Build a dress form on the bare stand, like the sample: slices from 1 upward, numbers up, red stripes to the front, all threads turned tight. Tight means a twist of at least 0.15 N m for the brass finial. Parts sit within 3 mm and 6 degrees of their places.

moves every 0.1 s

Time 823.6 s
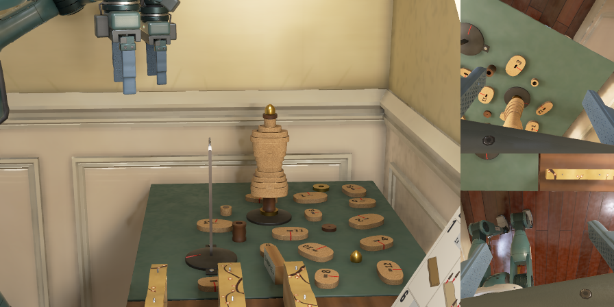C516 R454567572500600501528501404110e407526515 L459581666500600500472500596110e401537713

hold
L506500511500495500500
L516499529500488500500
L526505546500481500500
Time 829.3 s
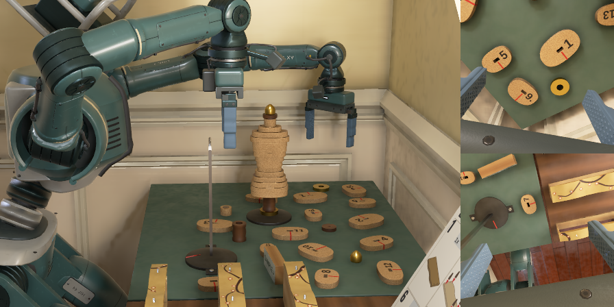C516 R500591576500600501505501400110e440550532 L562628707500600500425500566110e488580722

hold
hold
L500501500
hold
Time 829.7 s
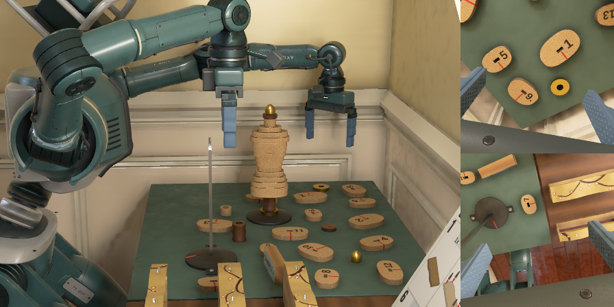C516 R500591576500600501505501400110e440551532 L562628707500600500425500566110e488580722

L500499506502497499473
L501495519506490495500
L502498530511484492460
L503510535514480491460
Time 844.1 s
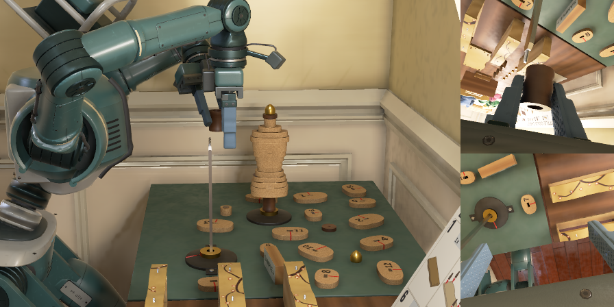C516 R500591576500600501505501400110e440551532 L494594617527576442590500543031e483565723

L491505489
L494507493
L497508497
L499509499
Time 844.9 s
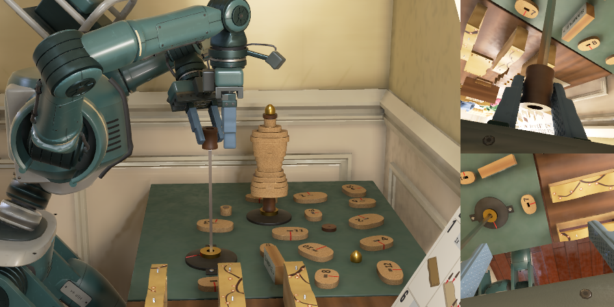C516 R500591576500600501505501400110e440551532 L491604614528577442590500543031e484567720

L500535500e506512501
L500546500e508520500
L500554500e508524497
L500556500e508527496
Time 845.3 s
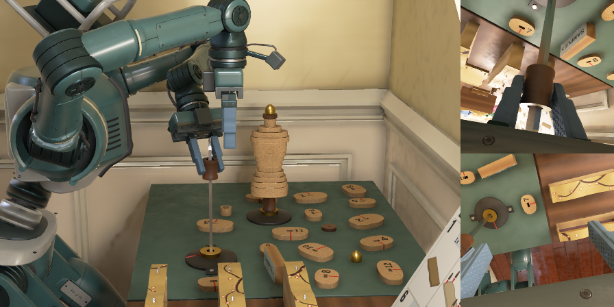C516 R500591576500600501505501400110e440551532 L491619613528577442590500543031e487574719

L500557500
L499557500
L500555500
L500550500
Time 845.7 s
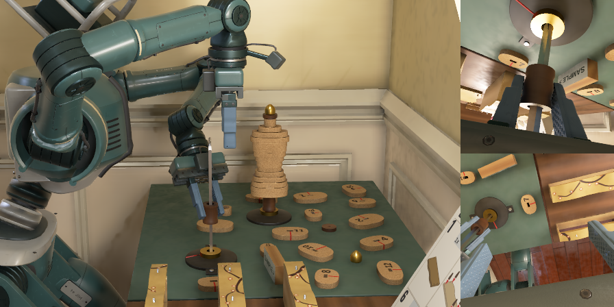C516 R500591576500600501505501400110e440551532 L491645613528577442590500543031e490588717

L500538501
L500527501
L500516500
L500510500500500500517
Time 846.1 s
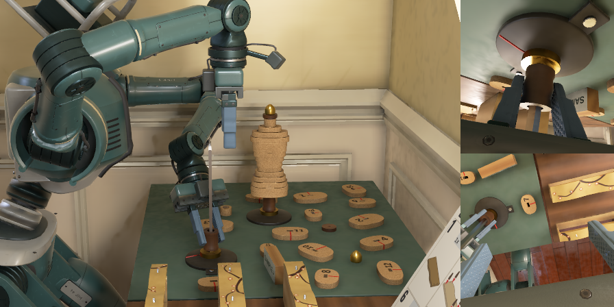C516 R500591576500600501505501400110e440551532 L491658614528577442590500543031e491597717

L500504500
hold
hold
hold
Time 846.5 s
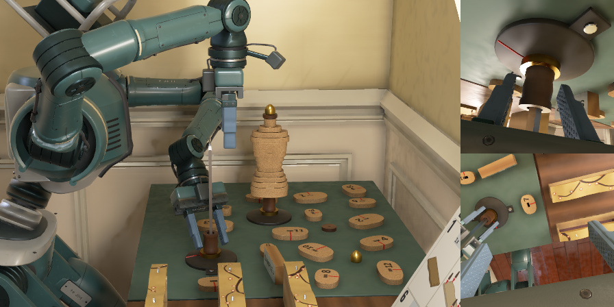C516 R500591576500600501505501400110e440551532 L491659614528577442590500543048e491598716

hold
L498492504
L496484508
L495476512500499500500
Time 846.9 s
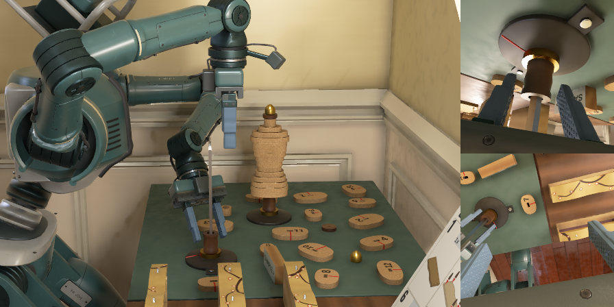C516 R500591576500600501505501400110e440551532 L490655616528577442590500543048e491596718

L495472515500497500500
L496462519502491501500
L499453522503485502500
L504447524504480502500
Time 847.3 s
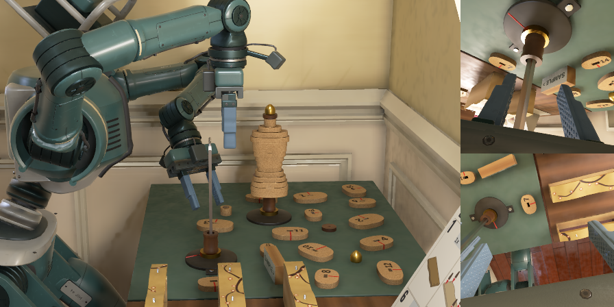C516 R500591576500600501505501400110e440551532 L489638624535579449583500556048e489585723

L508446526504478503500
L511444529504475504500
L515444531504473505500
L518445533505472506500
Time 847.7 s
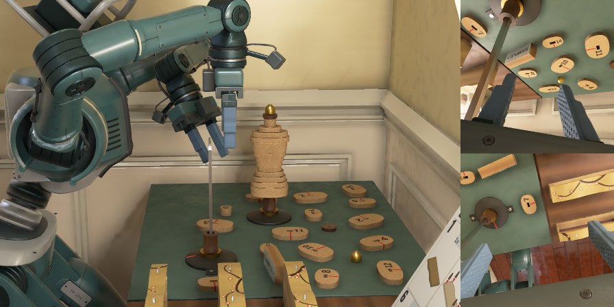C516 R500591576500600501505501400110e440551532 L494615636545583468557500582048e483569727

L522447534504470507509
L525451536503469507500e483471506
L527455539503468507518
L530462542502467507500
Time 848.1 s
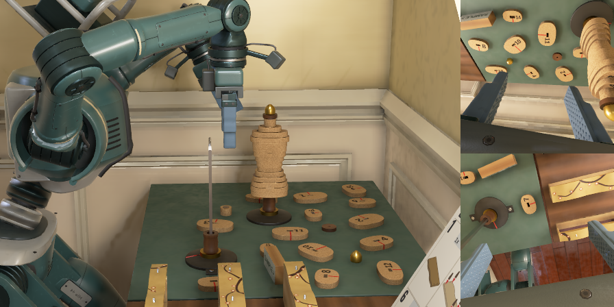C516 R500591576500600501505501400110e440550532 L503597650545588489522500598065e476557730

L533469543501466507516
L536479544500465506500
L537489545500465505517
L538501546499465505500
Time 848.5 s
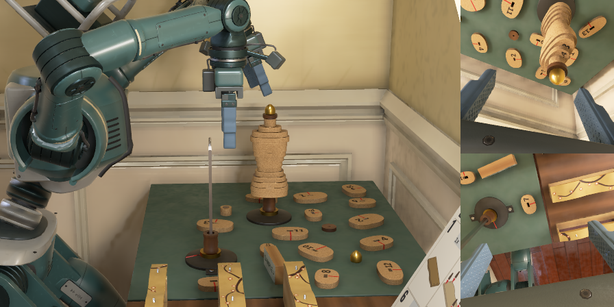C516 R500591576500600501505501400110e440551532 L519587670535593512467500594094e474554731

L538511545498465504514e501503503
L536523543498465503500e503506503
L533531540499467502500e507512502
L530540536499468501500e510519502
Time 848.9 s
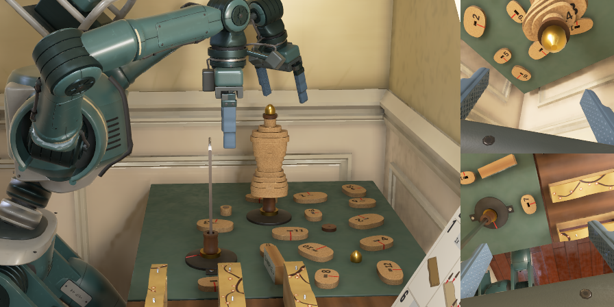C516 R500591576500600501505501400110e440550532 L534597688521595524426499567104e476557732

L528546534499469501500
L524551531499470500500
L521554529499471500500
L519556526499473500500
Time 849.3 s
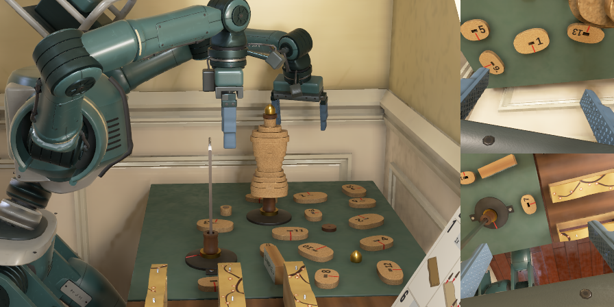C516 R500591576500600501505501400110e440551532 L544619701508596528404499529104e481568733

L517558523498475500500
L514561521499476500500
L511562519499478500500
L509562516499480499500
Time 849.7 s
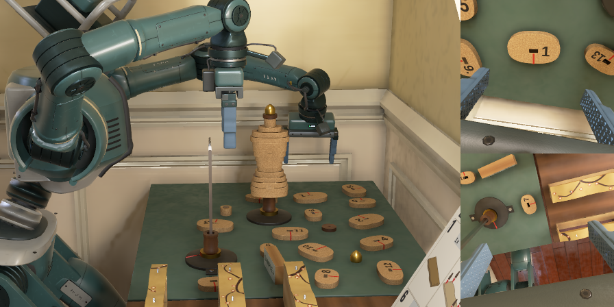C516 R500591576500600501505501400110e440551532 L549644709498596528400499495104e486581732

L507558513498482499500
L504544508498487499500
L502527503499494499500
L501512501
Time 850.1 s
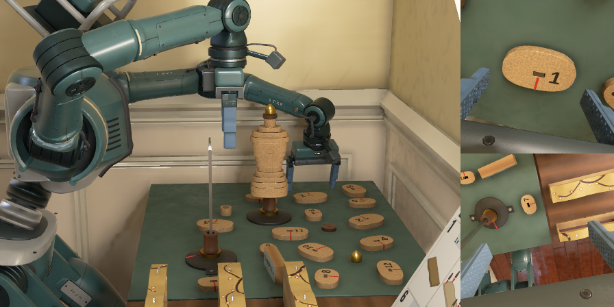C516 R500591576500600501505501400110e440551532 L551660712495597525402500480104e488592730

L500504500500500500500
hold
hold
L500505500500499500500
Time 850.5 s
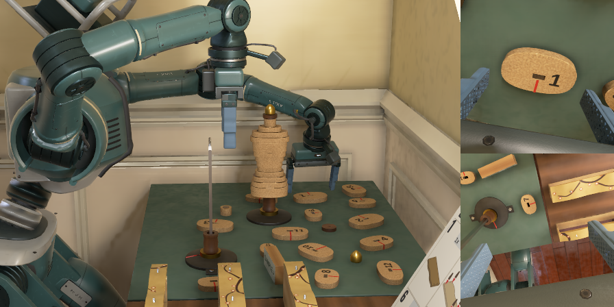C516 R500591576500600501505501400110e440551532 L551661712494597525402500480104e488593730

L499510500
L499512500500499500500
L500509500
hold
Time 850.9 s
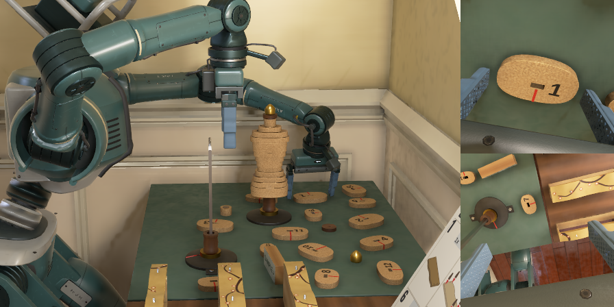C516 R500591576500600501505501400110e440551532 L551665712494597525402500478104e488595730

L500502500
hold
L500500500500500500481
hold
L500500500
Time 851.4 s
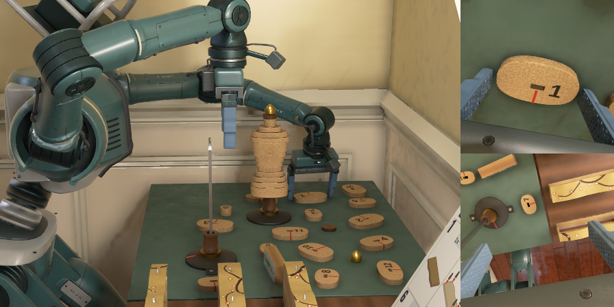C516 R500591576500600501505501400110e440551532 L551665712494597525402500478094e488595730

hold
hold
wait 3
L500492500
L501482497
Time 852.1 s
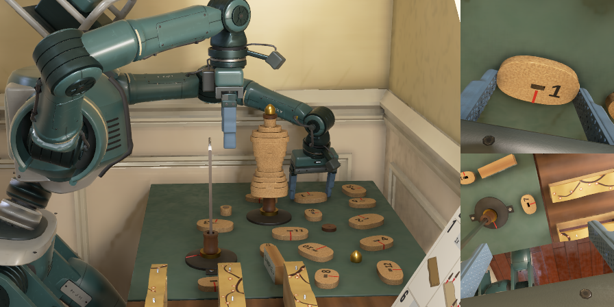C516 R500591576500600501505501400110e440551532 L551665712494597525402500478087e488595730

L504466487499500499500
L507454475497499499500
L508448464495493499500
L507450457494485499500
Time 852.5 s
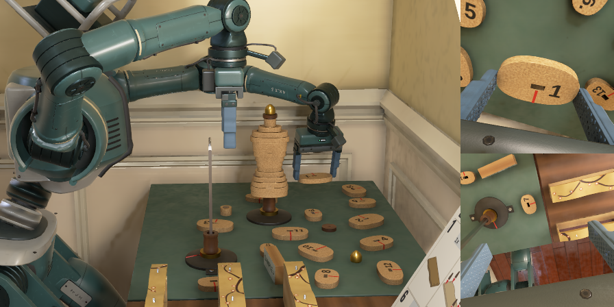C516 R500591576500600501505501400110e440551532 L553647703495598521403500475087e489587724

L503454453494479498500
L498458452494476497500
L492463453495474497500e498480478
L487467455496473497500
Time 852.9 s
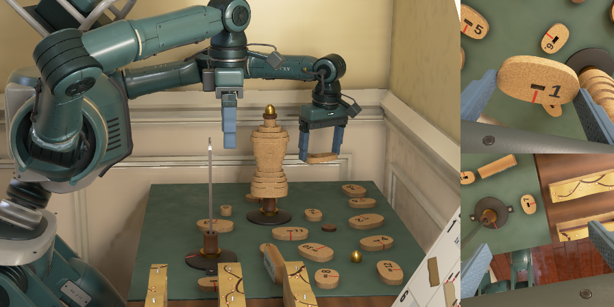C516 R500591576500600501505501400110e440551532 L552629683493599510417500444087e490580712

L481470456497471498500
L476473455498470499500
L472475456500470500500
L468477457502471502500
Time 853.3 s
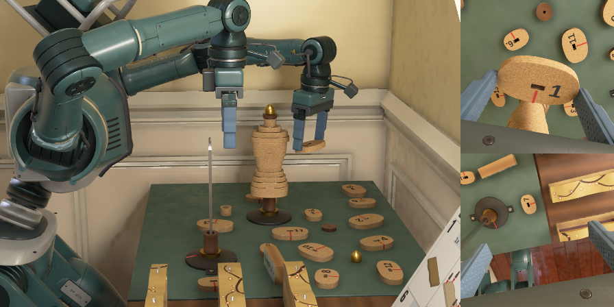C516 R500591576500600501505501400110e440551532 L543618665492600505447500415087e488573707

L465478458502472504500
L463478458501473505500
L461476458501474507500
L459473457501476508500
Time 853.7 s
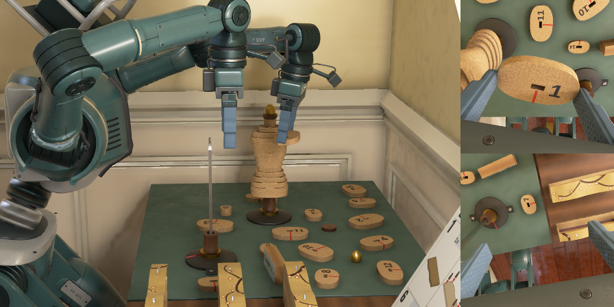C516 R500591576500600501505501400110e440551532 L529610649485599503478500402087e486567700

L459472457501482507500
L461473459500489506500
L469479468500495505500
L479487478500498503500
